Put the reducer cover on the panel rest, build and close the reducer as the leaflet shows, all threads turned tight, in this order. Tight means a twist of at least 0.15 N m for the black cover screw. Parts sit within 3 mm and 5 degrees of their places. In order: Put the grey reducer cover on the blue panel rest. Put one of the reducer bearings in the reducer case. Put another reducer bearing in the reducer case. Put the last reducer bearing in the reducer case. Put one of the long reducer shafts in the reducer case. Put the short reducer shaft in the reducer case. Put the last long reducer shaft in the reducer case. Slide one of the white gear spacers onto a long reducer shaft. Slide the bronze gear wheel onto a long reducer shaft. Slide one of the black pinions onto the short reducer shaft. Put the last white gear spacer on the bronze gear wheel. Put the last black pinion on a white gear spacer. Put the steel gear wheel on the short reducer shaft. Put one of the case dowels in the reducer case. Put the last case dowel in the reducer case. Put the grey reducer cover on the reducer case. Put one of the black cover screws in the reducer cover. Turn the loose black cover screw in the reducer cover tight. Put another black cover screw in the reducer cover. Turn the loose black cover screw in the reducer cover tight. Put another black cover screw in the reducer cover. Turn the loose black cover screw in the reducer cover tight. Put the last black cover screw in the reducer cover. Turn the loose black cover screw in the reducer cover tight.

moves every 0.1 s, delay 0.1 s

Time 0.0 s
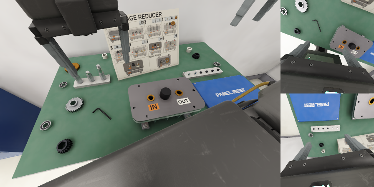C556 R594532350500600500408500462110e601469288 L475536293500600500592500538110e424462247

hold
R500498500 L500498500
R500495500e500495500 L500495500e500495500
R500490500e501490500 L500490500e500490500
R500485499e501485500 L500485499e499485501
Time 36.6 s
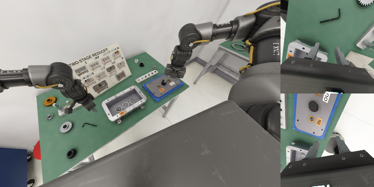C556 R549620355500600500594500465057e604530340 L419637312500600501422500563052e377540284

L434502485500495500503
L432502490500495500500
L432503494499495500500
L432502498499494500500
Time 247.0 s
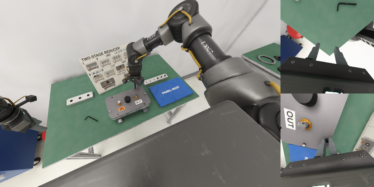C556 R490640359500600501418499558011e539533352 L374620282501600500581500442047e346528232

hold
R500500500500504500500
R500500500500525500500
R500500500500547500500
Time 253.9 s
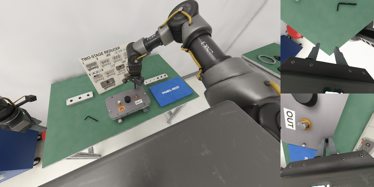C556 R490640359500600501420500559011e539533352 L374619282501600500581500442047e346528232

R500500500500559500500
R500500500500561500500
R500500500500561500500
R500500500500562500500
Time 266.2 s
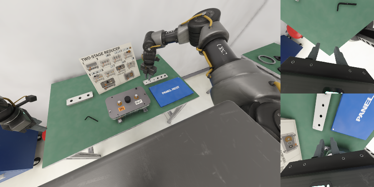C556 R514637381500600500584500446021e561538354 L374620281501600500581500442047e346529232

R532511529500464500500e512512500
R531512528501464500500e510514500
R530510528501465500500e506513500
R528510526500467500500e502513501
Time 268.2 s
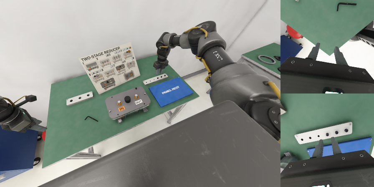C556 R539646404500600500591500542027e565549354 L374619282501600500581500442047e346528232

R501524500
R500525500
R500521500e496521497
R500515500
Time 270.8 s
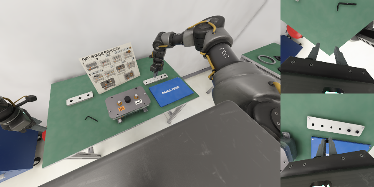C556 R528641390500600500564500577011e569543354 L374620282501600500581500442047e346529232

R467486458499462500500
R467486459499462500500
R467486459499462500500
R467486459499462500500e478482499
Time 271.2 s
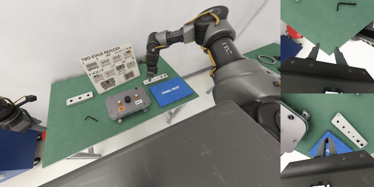C556 R515635373501600500515500599011e565536354 L374620282501600500581500442047e346529232

R467486458499462500500e474481498
R468486459499463500500e472482497
R468486459500462500500
R468486459500462500500
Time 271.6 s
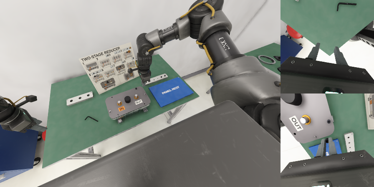C556 R502630357501600500462500593011e554529353 L374620281501600500581500442047e346529232

R467485458499462500500
R467485458499462500500
R468486460499463500500
R468486459500462500500
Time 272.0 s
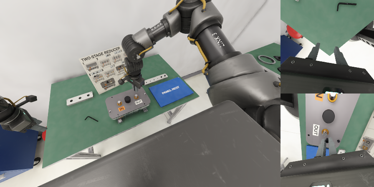C556 R490625342501600500424500565011e540523350 L374620281501600500581500442047e346529232

R468486458500462500500e460483483
R468486459500463500500e460483480
R469488460499464500500e462486479
R471491463499466500500
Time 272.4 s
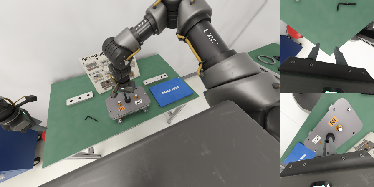C556 R475618323500600501400500509011e523516343 L374620281501600500581500442047e346529232

R475500468499471500500
R479509474500476501500
R485520482500483501500
R491526488500488500500
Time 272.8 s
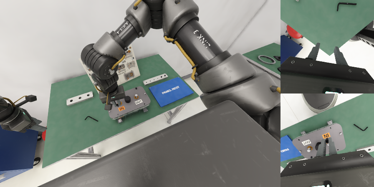C556 R465618309500600500406500467011e510515336 L374619282501600500581500442047e346528232

R496529494
R499527498
R500521500500500501500
R500513500
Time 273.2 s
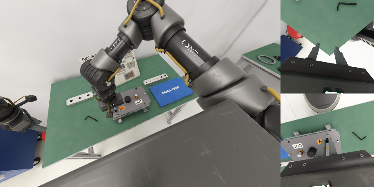C556 R462628306501600500410501457011e503524335 L374620282501600500581500442047e346528232

R501506500
hold
R500500500
hold
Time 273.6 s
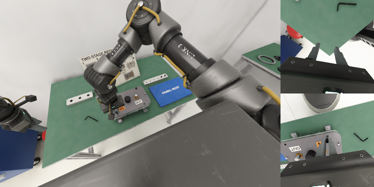C556 R462632306500600500410500457011e503527335 L374620282501600500581500442047e346528232

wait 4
R500503500
R500506500
R501510500
R501513500
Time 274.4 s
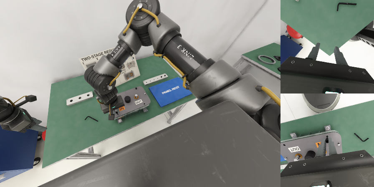C556 R462634306500600500410500457011e502528335 L374620282501600500581500442047e346528232

R501514500
R500512500
R500508500
R500505499
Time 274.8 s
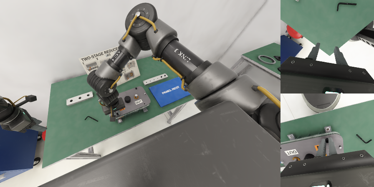C556 R462639306500600500410500457011e501532336 L374620281501600500581500442047e346528232

R500502500
hold
hold
R500500500500524499500
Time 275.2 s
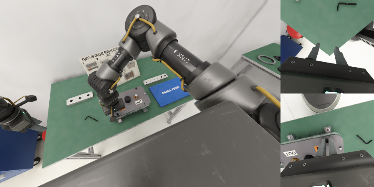C556 R462640306500600500410500457011e501533336 L374619282501600500581500442047e346528232

R500500500500548499500
R500500500500560500500e504510505
R500500500500561501500
R500501500500561501500
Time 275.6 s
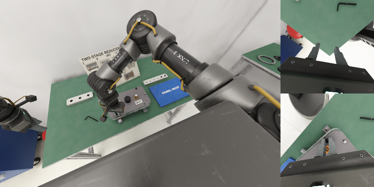C556 R462640306501600500402501520011e502536337 L374620281501600500581500442047e346529232

R500500500500561500500
R500501500500561500500
R500501500500561500500
R500501500500561500500e504509504
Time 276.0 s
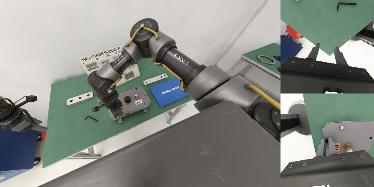C556 R462640306500600500451500587011e504542339 L374620281501600500581500442047e346529232

R500501500500562500500
R500501500500562500500
R500501500500561500500e501502501
R500501500500561500500e499498500 Le500500499
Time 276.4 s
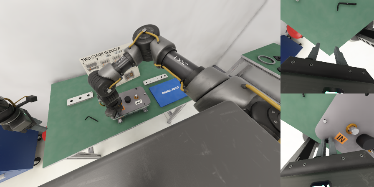C556 R462641306500600500536500593011e505546340 L374620282501600500581500442047e346529232

R500501500500561500500
R500501500500561500500e501502501
R500501500500561500500e499496500
R500501500500561500500
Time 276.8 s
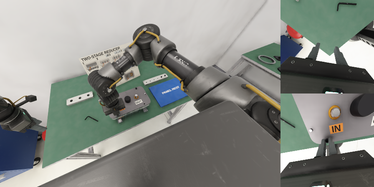C556 R462640306500600500594500533011e506546340 L374620282501600500581500442047e346528232

R500501500500561500500e499499499 Le500500500
R500501500500562500500e499500499
R500501500500561500500
R500501500500562500500e499498499 Le500500500
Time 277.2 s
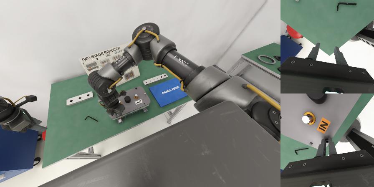C556 R462640306500600500587501450011e505545340 L374620282501600500581500442047e346528232

R500501500500561500500
R500501500500561500500e500502501
R500501500500562500500e499499499
R500501500500561500500e499497500
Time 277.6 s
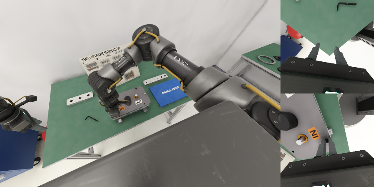C556 R462641306500600501517501401011e505546340 L374620282501600500581500442047e346529232

R500501500500557500510
R500501500500537500507
hold
hold
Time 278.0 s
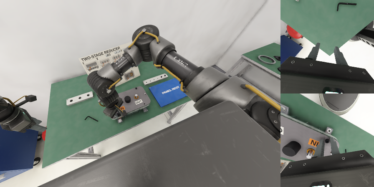C556 R462640306500600501453501412020e505546340 L374619282501600500581500442047e346528232

R501499500500496500500
R500499500500476500500
R500500500500453500500e498488499
R500500500500440500500
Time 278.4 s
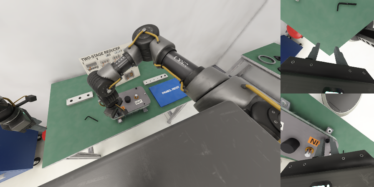C556 R462640306500600501473501404018e505546340 L374619282501600500581500442047e346528232

R500499500500439500500
R500499500500438500500
R501500500500438500500e497488497
R501500500500439500500
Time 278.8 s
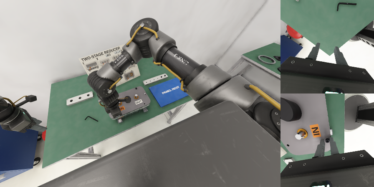C556 R462640306500600501556501417018e504541339 L374620282501600500581500442047e346528232

R500499500500438500500e495486495
R500500499500438500500
R500500500500438500500
R501500500500439500500e496487494
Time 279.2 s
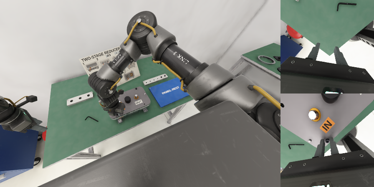C556 R462641306500600500600500491018e502537337 L374620281501600500581500442047e346529232

R500499500500439500500
R500499500500438500500
R500499500500439500500e499497499
R501500500500439500500
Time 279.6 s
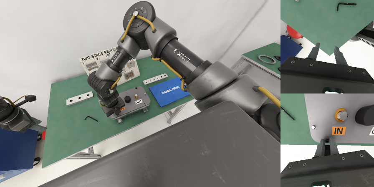C556 R462640306500600500571500570018e500531335 L374619282501600500581500442047e346528232

R500500500500439500500e499498499
R500500500500439500500e501501501
R500500500500438500500
R500500500500438500500e501500501
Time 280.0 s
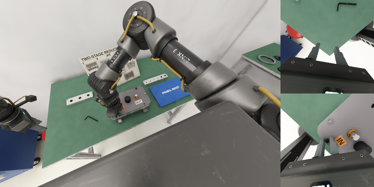C556 R462640306500600500492500600018e500531334 L374619281501600500581500442047e346528232

R500500500500439500500
R500500500500439500500e501500501
R501499500500438500500e502504503
R500499500500438500500
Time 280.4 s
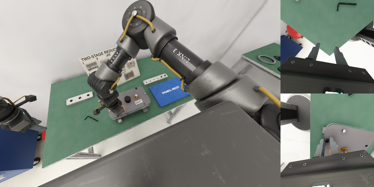C556 R462640306500600500419500558018e500530334 L374619282501600500581500442047e346528232

R500500501500442500482e501500501
R500501500500463500500
R501500499500485500500e502504502
hold
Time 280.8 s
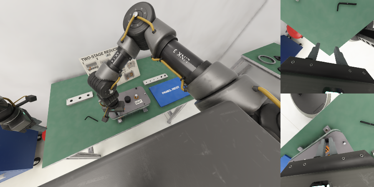C556 R462640306500600500400500497012e500531335 L374619282501600500581500442047e346528232

R500499500500504500500
R500499500500525500500
R500499500500547500500
R500500500499559500500
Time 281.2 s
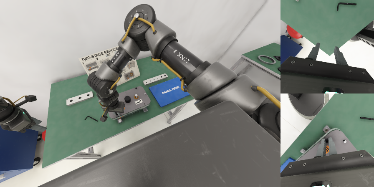C556 R462640306500600500402500519011e501533335 L374619282501600500581500442047e346528232

R500500500500560500500
R500500500500561500500
R500500500500562500500
R500500500500562500500e504509504
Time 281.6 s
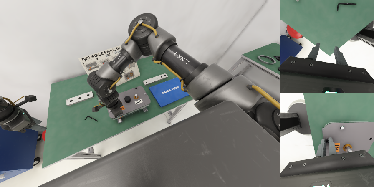C556 R462640306500600500449501586011e503538338 L374619282501600500581500442047e346528232

R500500500500562500500
R500500500500561500500
R500500500500562500500
R500500500500562500500
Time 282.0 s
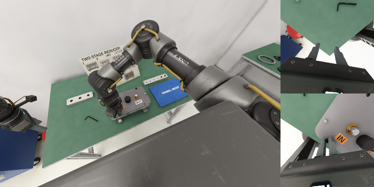C556 R462640306500600499534501594011e505543339 L374620281501600500581500442047e346528232

R500500500500562500500e501506501 Le500501500
R500500500500562500500e499496499
R500500500500561500500
R500500500500561500500e500500500
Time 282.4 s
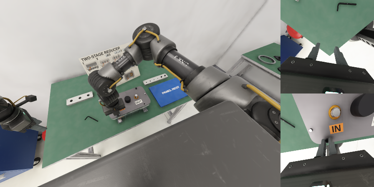C556 R462640306499600500594501534011e505545340 L374619282501600500581500442047e346528232

R500500500500562500500e499497500
R500500500500562499500
R500500500500561499500e500504501
R500500500500562500500e499498499
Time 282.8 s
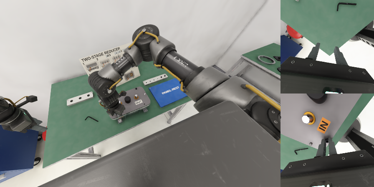C556 R462641306500600500587500450011e505546340 L374620281501600500581500442047e346529232

R500500500500561500500
R500500500500562500500e500500500
R500500500500562500500e498496498
R500500500500562500500
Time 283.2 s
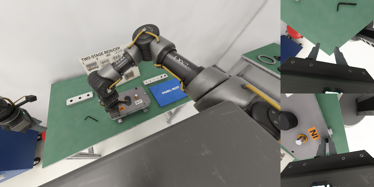C556 R462640306500600500517500401011e505546340 L374619282501600500581500442047e346528232

R500500500500557500500 L500499500
R500500500500537500500
hold
hold
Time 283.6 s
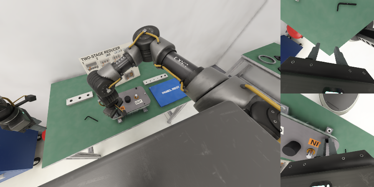C556 R462640306500600500454500411011e505547340 L374619282501600500581500442047e346528232

R500500500500500500500
R500500500500500500510
R500500500500500500507
hold
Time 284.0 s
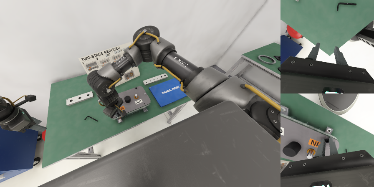C556 R462640306500600500453500412020e505547340 L374619282501600500581500442047e346528232

hold
R501499500500496500500
R501499500500476500500e499491500
R501500500500454500500
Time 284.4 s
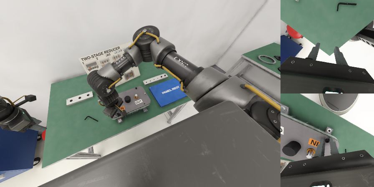C556 R462640306500600500455500411018e505547340 L374619282501600500581500442047e346528232

R500500500500441500500
R500500500500438500500
R500499500500438500500e497486497
R500500500500438500500
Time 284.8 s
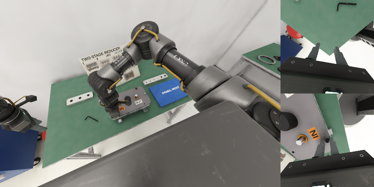C556 R462640306500600500538500407018e504544339 L374620282501600500581500442047e346529232

R500499500500439500500
R500499500500438500500e496487496
R501500500500438500500
R501500500500439500500
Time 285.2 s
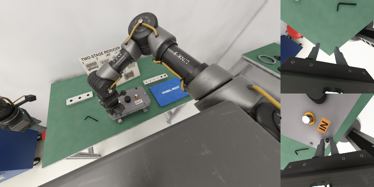C556 R462640306500600500595500469018e503538338 L374619282501600500581500442047e346528232

R501500500500438500500e496487495
R500499500500439500500
R500499500500438500500
R500500499500439500500
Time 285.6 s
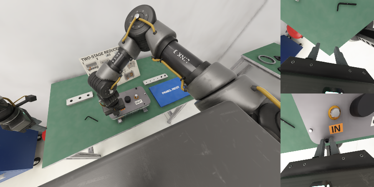C556 R462640306500600500585500553018e501533335 L374619282501600500581500442047e346528232

R500500500500438500500e499497499
R500500500500439500500
R500500501499439500500e501501501
R500500500500438500500e501500501
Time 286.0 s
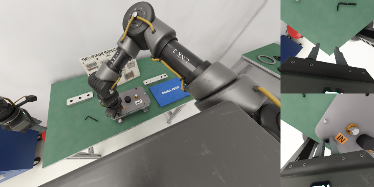C556 R462640306500600500514500599018e500531334 L374620282501600500581500442047e346529232

R500499500500439500500
R501499500500439500500e501501501
R500499500500438500500
R500500500500439500500e501504502
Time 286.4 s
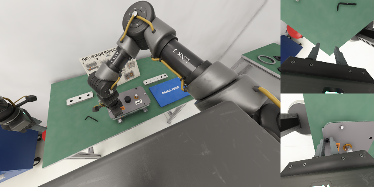C556 R462640306500600500433500575018e500531334 L374620282501600500581500442047e346528232

R500500500500438500500
R500500500499443500482
R501500500500462500500
hold
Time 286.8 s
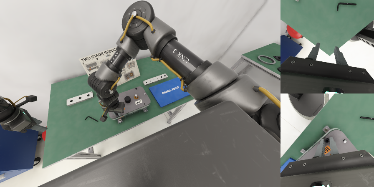C556 R462640306500600500400500502011e499531334 L374620281501600500581500442047e346529232

hold
R500500499500504500500
R500500499500524500500
R500500499500547500500
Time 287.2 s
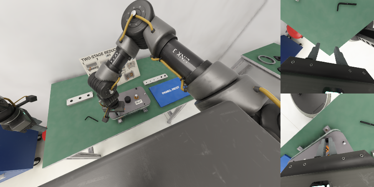C556 R462640306500600500400500501011e499530333 L374620281501600500581500442047e346529232

R500500499499560500500
R500500499499562500500
R500500500500562500500
R500500500500562500500
